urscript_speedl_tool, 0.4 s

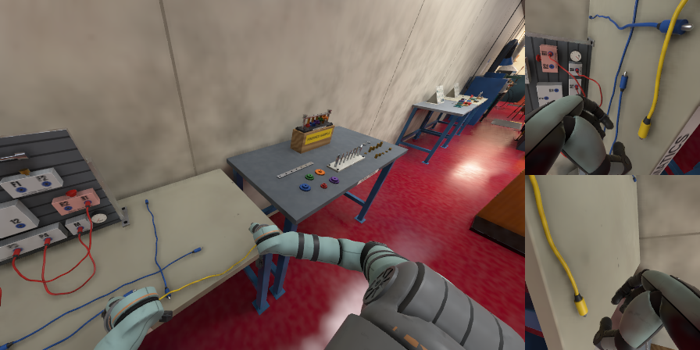R 28 591 442, 39 82 42, -73 0 68, 12, tips 14 22 91, 14 57 92, 6 37 63. L -361 588 143, -44 81 -39, 66 0 -75, 13, tips 14 -22 90, 14 -57 92, 5 -37 62. Base. Head -38 31. Camera 638, 3 57 82, 100 -5 0

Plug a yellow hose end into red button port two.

speedl(in_tool([0.010, -0.003, 0.017, 0.00, 0.00, 0.00]), a=5) # right
rq_move(215) # right
set_thumb([0.000, 0.000, 0.000]) # right
set_index([0.000, 0.000, 0.000]) # right
set_middle([0.000, 0.000, 0.000]) # right
speedl(in_tool([0.020, -0.004, 0.015, 0.00, 0.00, 0.00]), a=5) # left
rq_move(215) # left
set_thumb([0.000, 0.000, 0.000]) # left
set_index([0.000, 0.000, 0.000]) # left
set_middle([0.000, 0.000, 0.000]) # left
set_base([0.000, 0.000, 0.000])
set_head([0.00, 0.00])
